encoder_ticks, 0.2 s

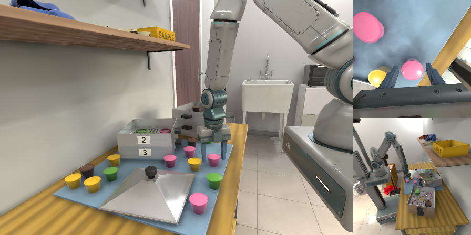R joints 13 39 -9 132 30 11 21, 399 -127 38, -1 1 -100, -94 -34 0, 63. Torso joints 537. Camera 402 543 382, 18 -95 -27, -98 -18 -4
2195,2494,1949,3544,2387,2178,2286,63,537

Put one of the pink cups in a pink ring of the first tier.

2194,2495,1949,3543,2387,2179,2287,45,537
